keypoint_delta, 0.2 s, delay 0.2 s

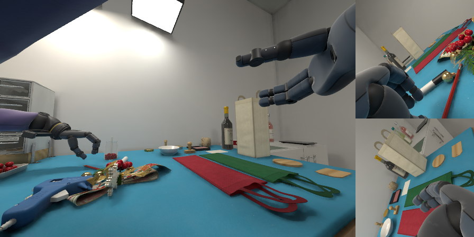R 136 -80 196, -64 7 77, 72 40 57, 83, tips 17 -11 104, 26 92 107, 7 92 107. L -339 92 461, 42 90 12, -86 44 -28, 22, tips 17 -22 105, 26 -59 107, 7 -59 107. Camera 144, 0 -8 100, 100 0 0

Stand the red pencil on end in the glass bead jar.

R500500500500500500500500500 L531480483480504502462518511t501493498i500507498m500505499
